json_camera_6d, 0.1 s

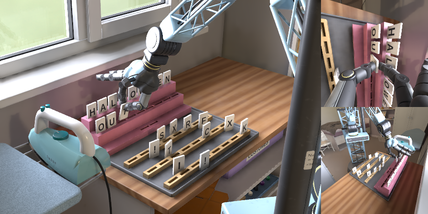R -109 -10 1566, -43 67 61, -64 -70 31, 1, tips 0 -8 175, 30 127 155, 0 17 180, -30 127 155. Camera 823, 2 -90 -44
{"arm": {"position": [-0.109, -0.010, 1.566], "rotation": [-0.637, 0.256, -0.727, -0.640, -0.701, 0.314], "gripper": 0.001, "thumb": [0.000, -0.008, 0.175], "index": [0.030, 0.127, 0.155], "middle": [0.000, 0.017, 0.180], "ring": [-0.030, 0.127, 0.155]}}

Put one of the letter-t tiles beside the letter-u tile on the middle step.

{"arm": {"position": [-0.116, -0.006, 1.572], "rotation": [-0.637, 0.258, -0.726, -0.639, -0.704, 0.310], "gripper": 0.000, "thumb": [0.000, 0.002, 0.170], "index": [0.030, 0.127, 0.154], "middle": [0.000, 0.006, 0.176], "ring": [-0.030, 0.127, 0.154]}}
